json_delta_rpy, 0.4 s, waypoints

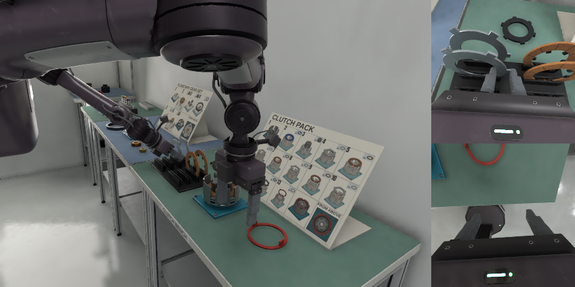R 475 -252 163, 0 0 -100, 4 -100 0, 88. L 602 292 66, 77 -1 -64, 0 -100 1, 26. Base. Camera 141 -664 495, 52 78 -33, 84 -54 3

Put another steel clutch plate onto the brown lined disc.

{"right": {"position": {"x": 0.1, "y": 0.3, "z": 0.0}}, "left": {"position": {"x": -12.8, "y": -4.1, "z": 72.6}, "rotation": {"roll": 12.8, "pitch": 1.6, "yaw": -12.6}, "grip": 0.01}, "base": {"forward": 0.1, "left": 0.0, "turn_left": 0.0}}
